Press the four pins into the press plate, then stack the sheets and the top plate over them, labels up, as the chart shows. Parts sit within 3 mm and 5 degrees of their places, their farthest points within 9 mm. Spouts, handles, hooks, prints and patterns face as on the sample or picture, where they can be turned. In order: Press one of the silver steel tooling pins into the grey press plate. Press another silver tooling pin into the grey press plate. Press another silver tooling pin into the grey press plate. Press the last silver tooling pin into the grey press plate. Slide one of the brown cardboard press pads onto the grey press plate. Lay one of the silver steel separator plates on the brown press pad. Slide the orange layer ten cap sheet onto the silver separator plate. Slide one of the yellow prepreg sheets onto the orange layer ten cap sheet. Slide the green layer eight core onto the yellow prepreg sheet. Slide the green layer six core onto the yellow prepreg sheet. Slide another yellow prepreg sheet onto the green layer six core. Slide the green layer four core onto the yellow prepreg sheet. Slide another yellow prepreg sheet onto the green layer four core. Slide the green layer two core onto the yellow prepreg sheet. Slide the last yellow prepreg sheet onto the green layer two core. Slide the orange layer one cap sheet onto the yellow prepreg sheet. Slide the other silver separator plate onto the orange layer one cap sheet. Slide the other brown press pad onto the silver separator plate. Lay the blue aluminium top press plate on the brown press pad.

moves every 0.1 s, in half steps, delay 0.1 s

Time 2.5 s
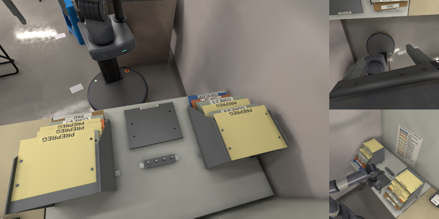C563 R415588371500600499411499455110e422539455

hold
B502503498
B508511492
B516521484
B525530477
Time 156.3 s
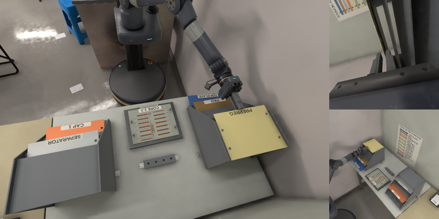C563 R589639321522500402500600500012e524599433

hold
hold
R498498501500500500488
hold
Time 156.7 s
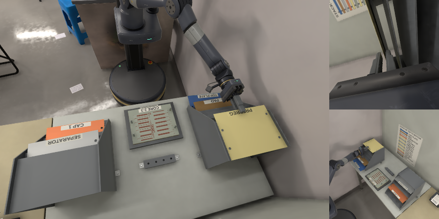C563 R589638319522499402500600499012e524602431

hold
hold
R496496506
R493492521497500499500
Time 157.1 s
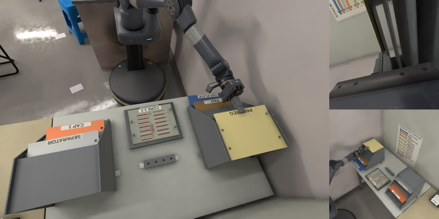C563 R589639318522500402500600500000e524602431

R487490542
R481490570
R476494592
R472494603
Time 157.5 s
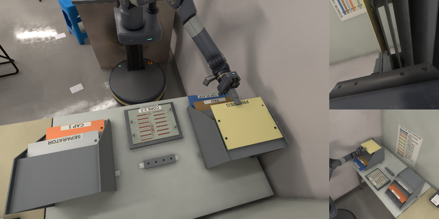C563 R587638330522499402500600499000e524593435

R471496605
R471496605
R469498606
R464496604
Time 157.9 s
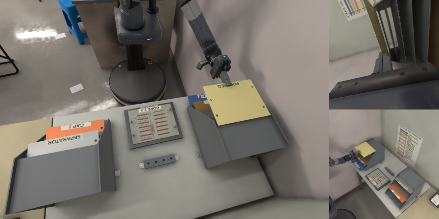C563 R581637353522499403500600499000e523579446

R454496589
R429496546
R406498499
R396498469
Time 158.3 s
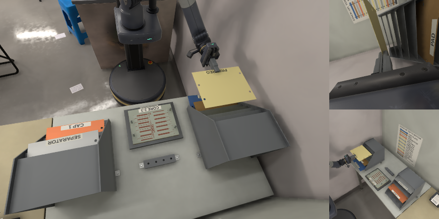C563 R569637367522499403500600499000e519569454

R396498464
R397498463498500501500
R397500461
R395500462
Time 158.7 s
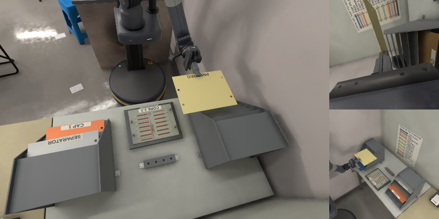C563 R546637360523498403500600498000e508564448

R397500463
R398512465
R405528469
R412550474
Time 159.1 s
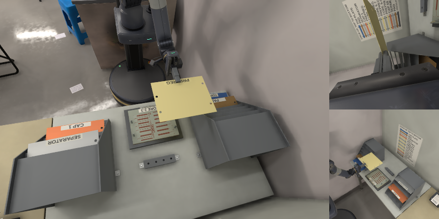C563 R524639352523498403500600498000e496563441

R423568480
R438582483
R448590490
R453598494500500500500
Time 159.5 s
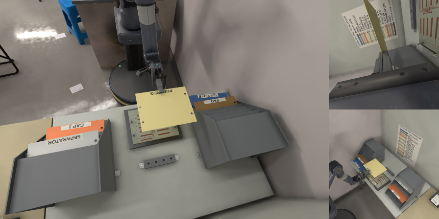C563 R509655347523498403500600498000e489573427

R455594495
R460586495
R466572494
R477550498
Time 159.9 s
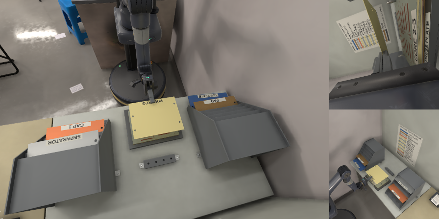C563 R500676346523498403500600498000e485591414

R485530501
R494512501
R498500501
hold
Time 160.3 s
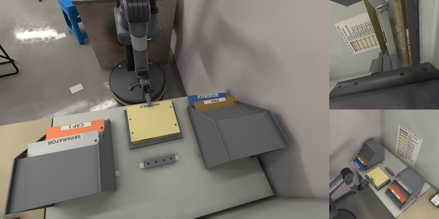C563 R497682345523499403500600498000e483599410

hold
hold
hold
R501498502
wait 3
R499502503500498500500
R499508503
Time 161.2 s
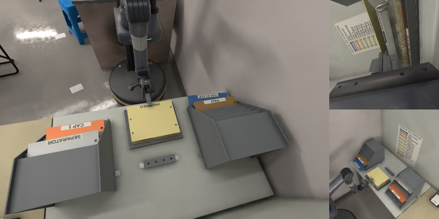C563 R497682345523499403500600498000e483599410

R498514501500500500500
R498520501
R499518503503500501500
R499514503507500501500
